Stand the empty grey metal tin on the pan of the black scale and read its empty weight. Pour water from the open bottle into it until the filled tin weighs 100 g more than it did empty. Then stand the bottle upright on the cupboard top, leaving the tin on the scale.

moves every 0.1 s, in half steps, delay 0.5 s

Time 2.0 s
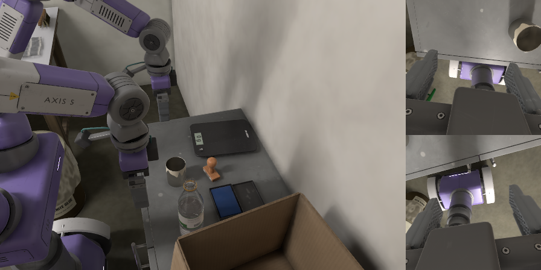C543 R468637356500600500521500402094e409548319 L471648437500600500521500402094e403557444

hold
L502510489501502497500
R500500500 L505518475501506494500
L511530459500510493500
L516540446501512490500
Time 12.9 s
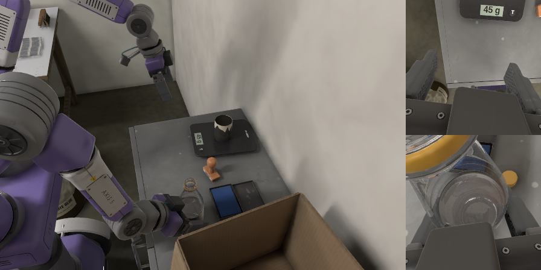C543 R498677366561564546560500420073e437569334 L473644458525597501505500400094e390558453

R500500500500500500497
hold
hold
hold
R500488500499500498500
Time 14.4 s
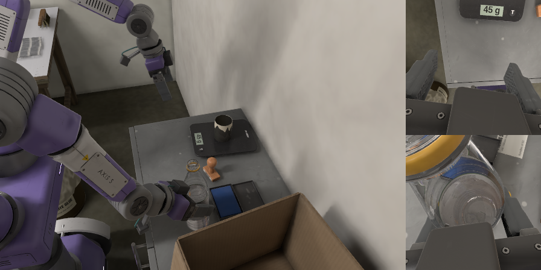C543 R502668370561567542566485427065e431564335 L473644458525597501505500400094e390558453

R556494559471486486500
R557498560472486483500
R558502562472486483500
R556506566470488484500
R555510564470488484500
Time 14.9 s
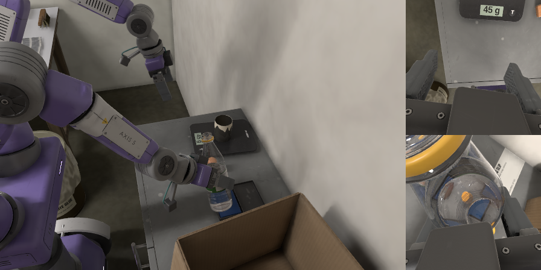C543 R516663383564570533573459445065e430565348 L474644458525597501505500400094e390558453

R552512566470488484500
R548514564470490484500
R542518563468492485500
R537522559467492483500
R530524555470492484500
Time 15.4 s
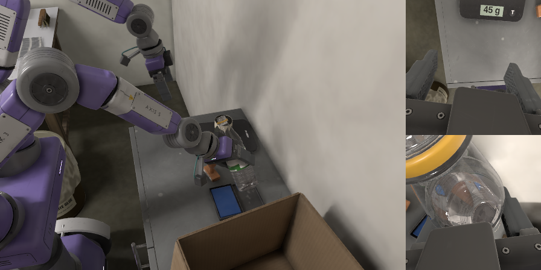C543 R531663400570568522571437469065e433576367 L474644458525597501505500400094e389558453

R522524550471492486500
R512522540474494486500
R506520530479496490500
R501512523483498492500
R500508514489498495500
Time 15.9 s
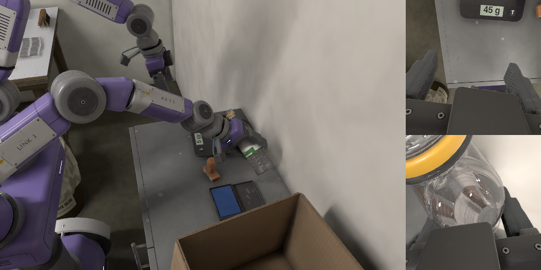C543 R543669417577563509563422496065e436596383 L474644458525597501505500400094e389558453

R499504506495498496500
hold
hold
hold
R500498500
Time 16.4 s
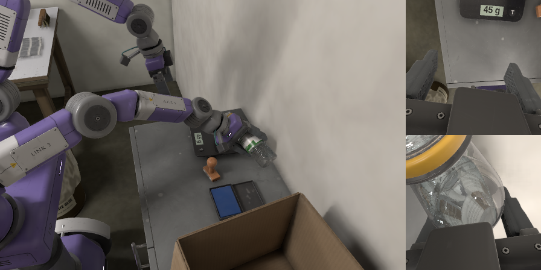C543 R545674427583556500555418516065e437615390 L474644458525597501505500400094e390558453

hold
hold
R502492499496500498500
R503488498491500494500
R503486498489500491500
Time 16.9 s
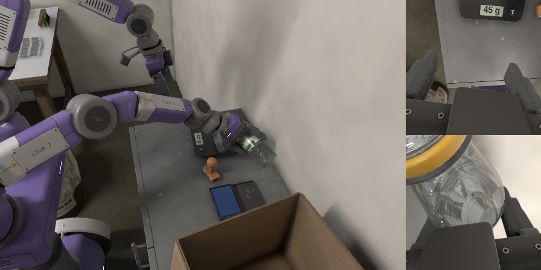C543 R545674427583555500555418517065e437615390 L474644458525597501505500400094e390558453

R501486497489500491500
R499486498490500492500
R499486498492500491500
R502488499493500493500
R500490500494500494500
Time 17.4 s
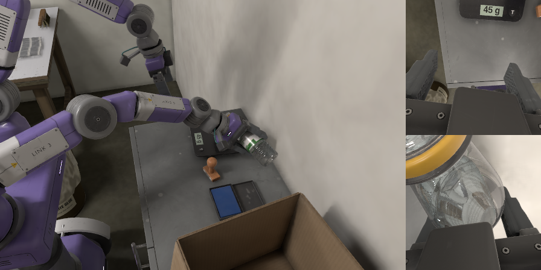C543 R546673426585553498552417520065e437615390 L474644458525597501505500400094e390558453

R500494500
hold
hold
R500496500496500498500
R500490500495500496500
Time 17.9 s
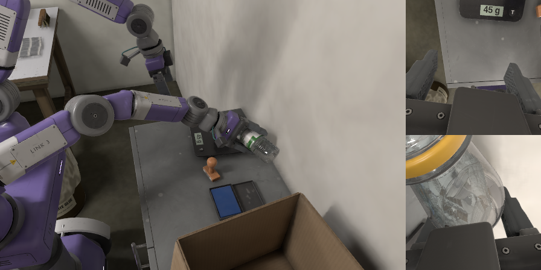C543 R546670426588546494546416527065e434617393 L474644458525597501505500400094e390558453

hold
R499496498499500498500
hold
hold
hold
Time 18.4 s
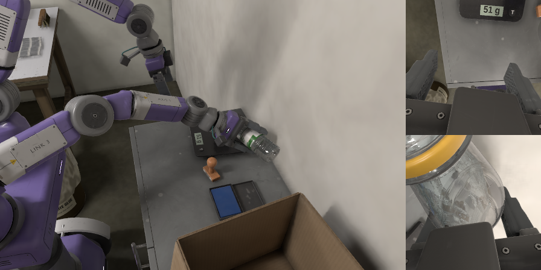C543 R546669426589544493545415529065e434617393 L474644458525597501505500400094e390558453

R500496500
R500496500499500498500
hold
R498498501
hold
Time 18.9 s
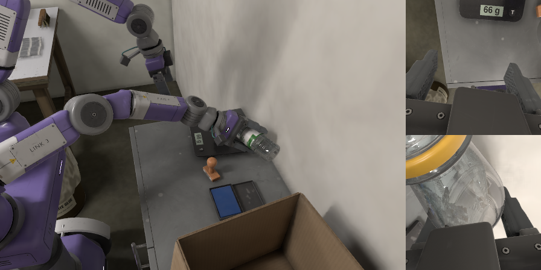C543 R546668426590544492544415530065e433617394 L474644458525597501505500400094e390558453

hold
hold
R500496500499500498500
R500494500496500498500
hold
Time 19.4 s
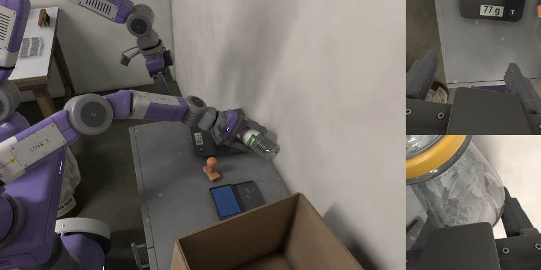C543 R546668426590543492543415530065e433617394 L474644458525597501505500400094e390558453

hold
hold
R500498500
R500496500499500498500
hold
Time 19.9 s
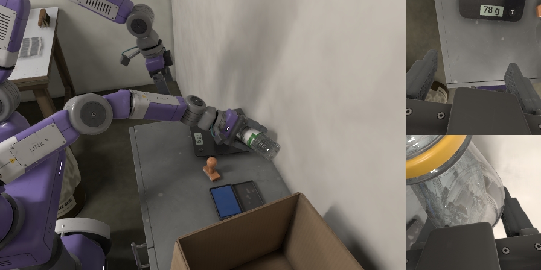C543 R546667426590542491543415532065e433617394 L474644458525597501505500400094e390558453

hold
hold
hold
hold
hold
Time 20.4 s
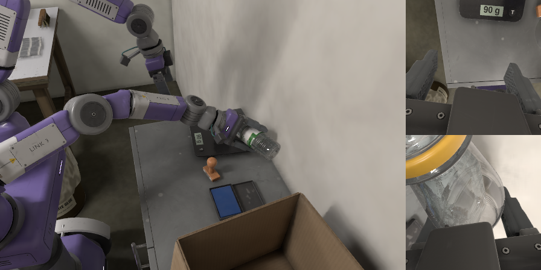C543 R546667426590542491542415532065e433617394 L474644458525597501505500400094e390558453

hold
hold
hold
hold
hold
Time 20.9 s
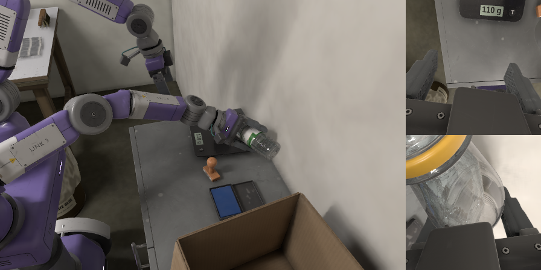C543 R546667426591542491542415532065e433618394 L474644458525597501505500400094e390558453

hold
R498500501
hold
hold
hold
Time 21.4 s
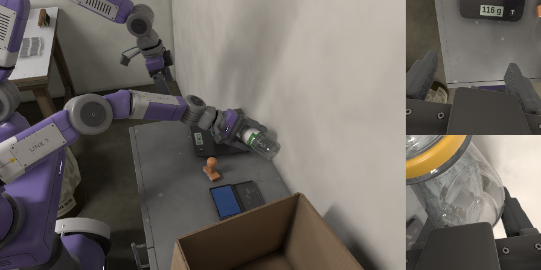C543 R546667426591542491542415532065e433617394 L474644458525597501505500400094e390558453

R500500500501500502500
R500502500504500502500
hold
R499500498500500500500
R500498500
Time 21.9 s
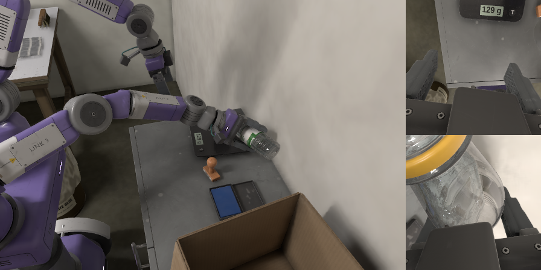C543 R546667426591542491542415532065e433618394 L474644458525597501505500400094e390558453

hold
hold
hold
hold
hold
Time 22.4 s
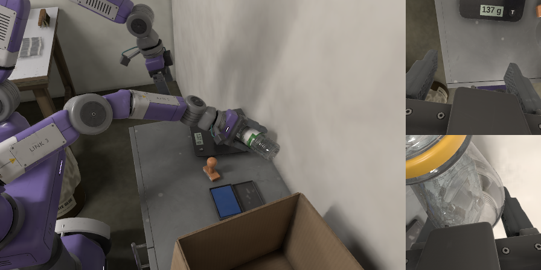C543 R546668426590543492543415531065e433617394 L474644458525597501505500400094e390558453

hold
hold
hold
hold
hold
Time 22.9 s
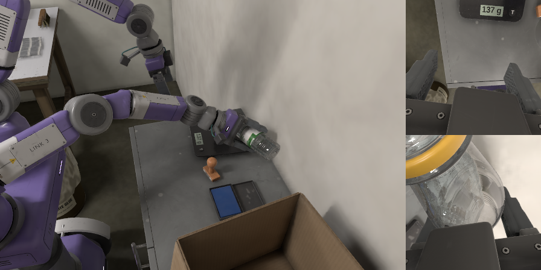C543 R546668426590543492543415531065e433617394 L474644458525597501505500400094e390558453

hold
hold
hold
R500502500501500502500
R500504500504500502500
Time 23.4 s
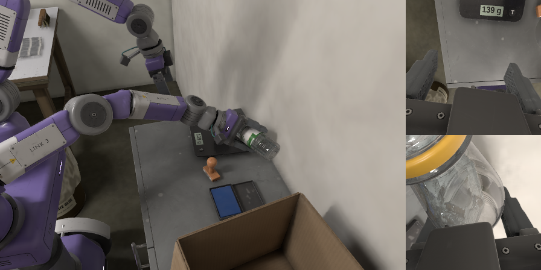C543 R546668426590543492543415531065e433617394 L474644458525597501505500400094e390558453

R499510498509500506500
R497516499512500511500
R498520501513500513500
R499516503512500511500
R499506503509500506500
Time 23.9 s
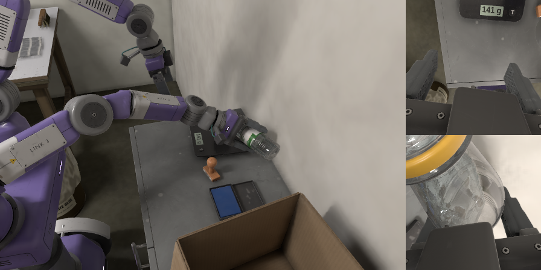C543 R546668426590544492544415530065e433617394 L474644458525597501505500400094e390558453

R498500501
hold
hold
R501494494504500502500
R500490486509502503500
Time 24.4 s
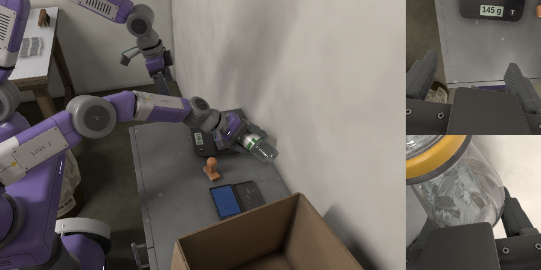C543 R546672426585552497551417521065e436616391 L474644458525597501505500400094e390558453

R498482475517502508500
R494478466524504510500
R486474454528506513500
R476476446531508513500
R468476442532508515500
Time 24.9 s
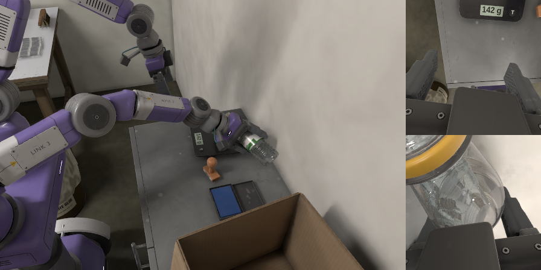C543 R546672425585553498552417519065e436614391 L474644459525597501505500400094e390558453

R463478441533508517500
R456482438533510517500
R452486436530512516500
R448488436530512516500
R448492436530512516500
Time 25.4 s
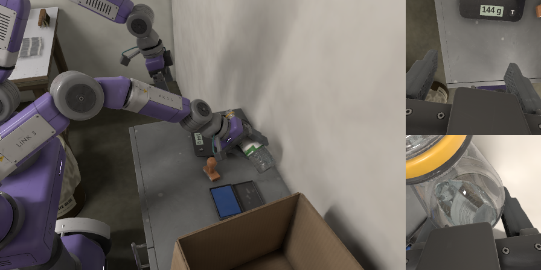C543 R541665412578562510562422493065e434593384 L473644458525597501505500400094e390558453

R445496436530512516500
R444498439530512516500
R443502440530512516500e494460427
R444506441530514516500
R444510446530514516500
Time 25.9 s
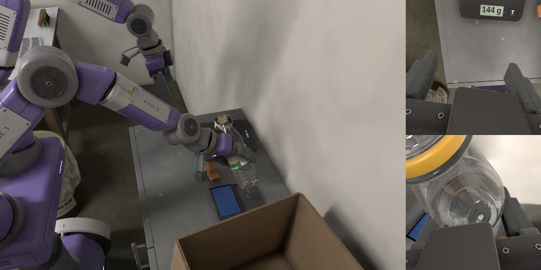C543 R528662395570568522571439464065e431574369 L473644458525597501505500400094e390558453

R448514448530516516500
R450518451529516514500
R453524455529516514500
R459530460528516513500
R466534467528516513500
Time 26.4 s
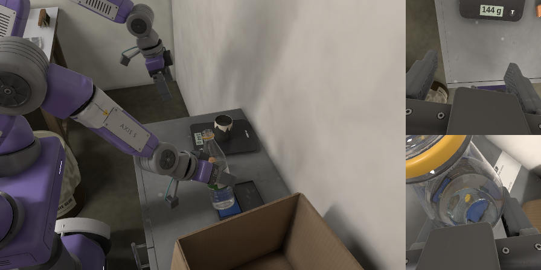C543 R514662381564570533572461443065e429565353 L473644458525597501505500400094e390558453

R474540476524514510500
R482542483517512508500
R489534491511508505500e524524508
R495524496
R497512499
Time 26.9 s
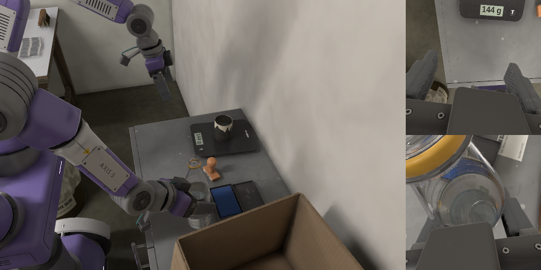C543 R501669369561567542565488425065e430563337 L473644458525597501505500400094e390558454

R500504500500500500500
hold
hold
R500502500500500500529
hold
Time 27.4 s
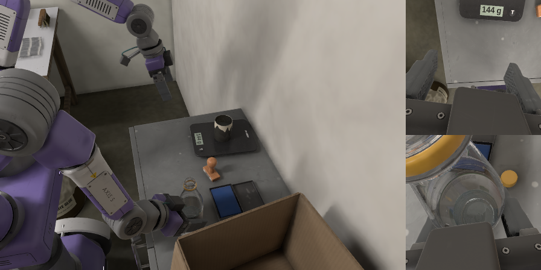C543 R498677366561565546560501420065e436569335 L473644458525597501505500400094e390558453

hold
hold
hold
hold
hold
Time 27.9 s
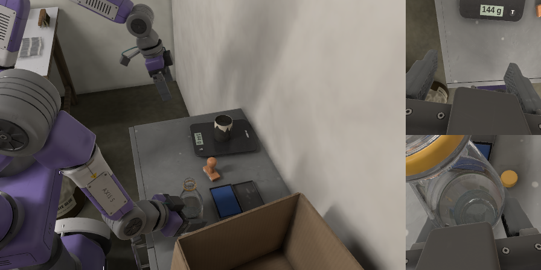C543 R498677366561565546559501420065e437569336 L473644458525597501505500400094e390558454

hold
R490496492
R480490485
R466484475
R456480467
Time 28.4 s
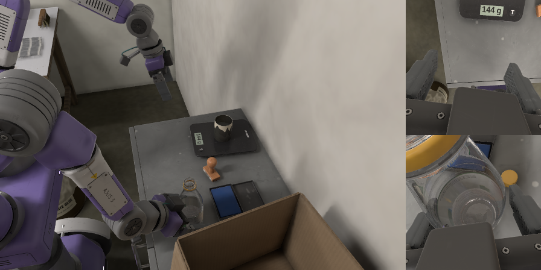C543 R497678366561565546560501420094e437569336 L473644458525597501505500400094e390558454

R451476463
R452478465
R462482472
R475488481
R489494491
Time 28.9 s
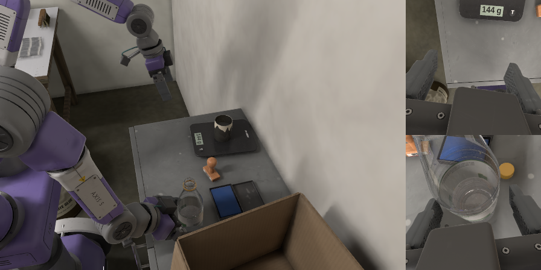C543 R492675362561565546560501420094e434566333 L473644458525597501505500400094e390558454

hold
R500500500
hold
hold
hold
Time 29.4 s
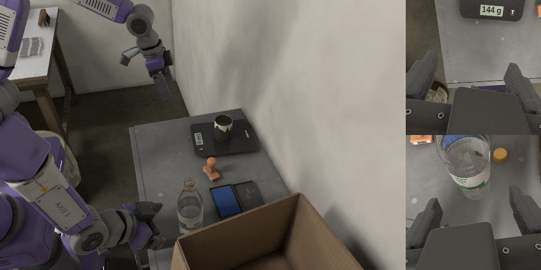C543 R482670354561565546560501420094e426560324 L473644458525597501505500400094e390558454

hold
hold
hold
hold
hold
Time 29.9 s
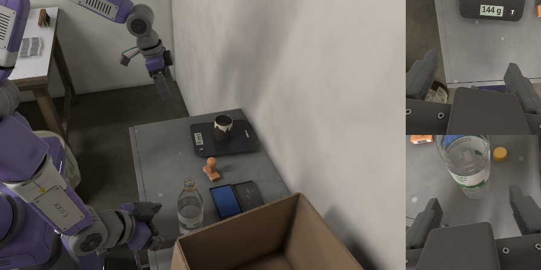C543 R482670354561565546560501420094e425560324 L473644458525597501505500400094e390558453

hold
hold
hold
hold
hold
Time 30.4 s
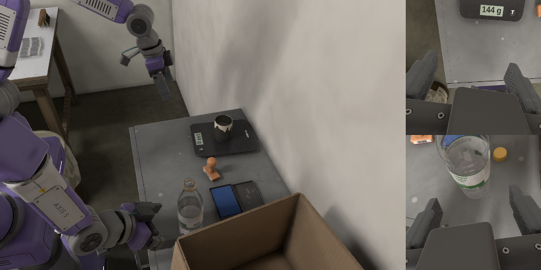C543 R482670354561565546560501420094e425560324 L473644458525597501505500400094e390558453

hold
hold
hold
hold
hold
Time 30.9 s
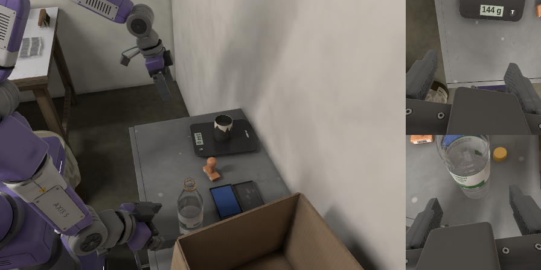C543 R482670354561565546560501420094e425560324 L473644458525597501505500400094e390558454

done
